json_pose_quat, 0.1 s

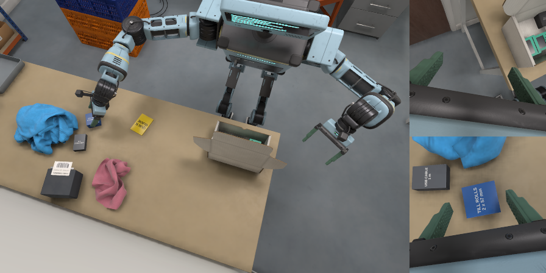R 587 -664 822, 31 -49 -81, -83 -55 1, 90. L 502 326 951, 46 -32 -83, -57 -82 0, 110. Base. Camera 958 1 1848, -38 -11 -92, -30 95 1
{"right": {"position": [0.587, -0.664, 0.822], "rotation": [0.150, 0.839, -0.449, 0.268], "gripper": 0.090}, "left": {"position": [0.502, 0.326, 0.951], "rotation": [0.088, 0.913, -0.284, 0.281], "gripper": 0.110}, "base": [0.000, 0.000, 0.000]}

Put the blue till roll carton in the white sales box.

{"right": {"position": [0.591, -0.671, 0.795], "rotation": [0.149, 0.841, -0.446, 0.268]}}
